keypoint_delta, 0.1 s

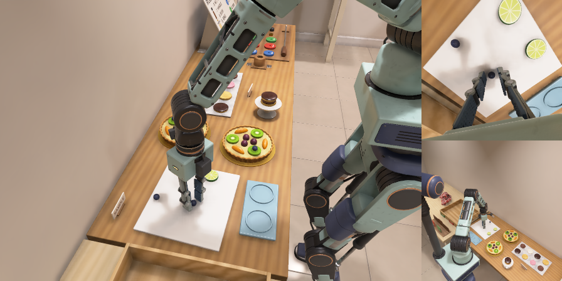R -41 646 516, 0 100 0, 67 0 74, 30. Base. Camera 678, 0 65 76, 100 -1 0

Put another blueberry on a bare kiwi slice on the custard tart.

R500500500509500510490500490 B500500500
